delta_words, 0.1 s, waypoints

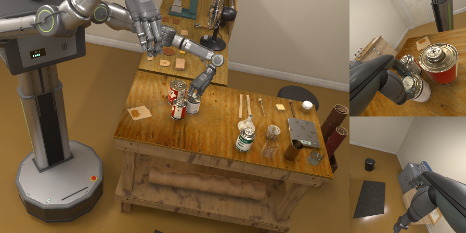R -14 571 921, 0 100 0, 61 0 -79, 114, tips 18 -13 147, 25 124 148, 5 125 149, -15 125 145, -33 123 122. L 291 1252 1476, 0 100 -1, 73 0 68, 36, tips 18 -30 147, 28 -83 149, 7 -85 148, -11 -49 69, -26 -48 62. Camera 2250, 10 70 71, 99 -14 0

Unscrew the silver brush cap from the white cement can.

R right 2 down 1 L down 4 tipleft 1 close 14t506451478i497524493m500525490r499498498l500499499
